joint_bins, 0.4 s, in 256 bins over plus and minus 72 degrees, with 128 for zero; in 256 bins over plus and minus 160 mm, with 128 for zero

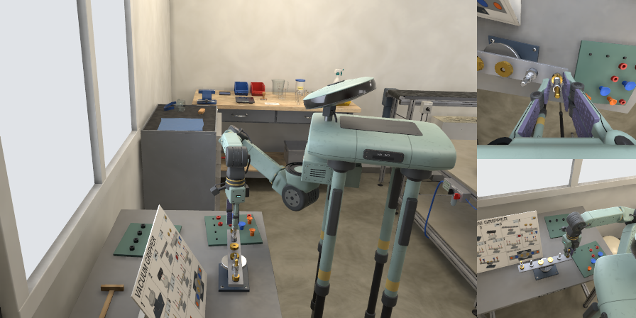R joints 30 111 -61 132 -55 96 83, 440 206 141, 0 0 -100, 44 -90 0, 22. Torso joints 616. Base. Camera 183 1428 860, 19 -91 -36, -98 -21 4

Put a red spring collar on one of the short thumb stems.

128 130 132 124 132 131 127 46 128 128 128 128
